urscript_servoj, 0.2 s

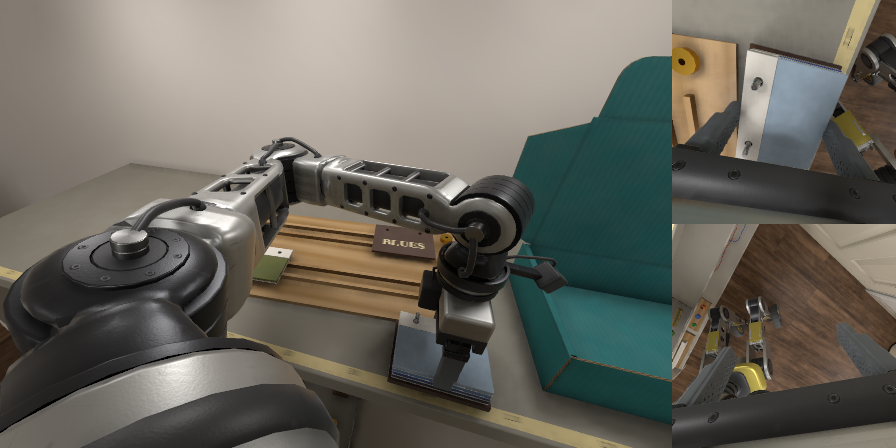R joints 18 133 17 112 -36 103 -151, 252 -315 329, 0 0 -100, 0 -100 0, 110. L joints 77 54 -76 130 -94 98 24, 331 182 44, 0 0 -100, -77 -64 0, 89. Torso joints 340. Base. Head 57 34. Camera 88 74 392, 45 69 -56, 84 -55 0
servoj([0.3187, 2.3174, 0.3052, 1.9558, -0.6278, 1.8027, -2.6440]) # right
rq_move(0) # right
servoj([1.3399, 0.9446, -1.3192, 2.2664, -1.6320, 1.7044, 0.4274]) # left
rq_move(49) # left
set_torso([0.340])
set_base([0.000, 0.000, 0.0000])
set_head([0.9940, 0.5947])

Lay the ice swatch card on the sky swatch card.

rq_move(0) # left
set_base([0.000, 0.000, 0.0001])
